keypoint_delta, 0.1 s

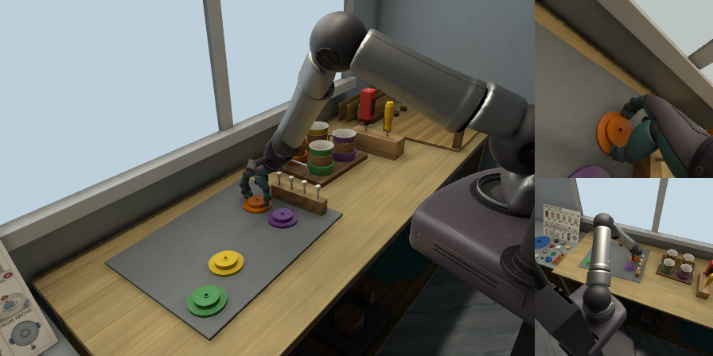R -64 611 969, 0 100 0, -71 0 70, 60, tips 15 10 124, 23 86 126, 6 84 125, -10 40 66, -21 39 59. Base. Camera 645, -3 49 87, 100 5 0

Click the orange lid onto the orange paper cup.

R500504500494501506506500494t500504500i500496500m500495500r500500500l501500500 B500500500
